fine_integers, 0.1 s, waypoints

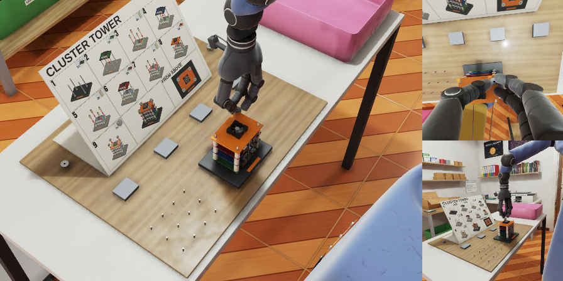R 589 -72 153, 0 2 -100, 18 -98 -2, 4, tips 0 -14 176, 15 13 178, -15 13 178. Camera -79 463 1088, 51 -35 -78, -57 -82 0
58889,-7249,15329,-31070,-2895,28,391,0,-1370,17636,1517,1253,17775,-1517,1288,17823

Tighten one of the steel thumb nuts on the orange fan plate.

58761,-7327,15319,-27729,-14335,159,381,0,-1364,17641,1517,1234,17773,-1517,1276,17826
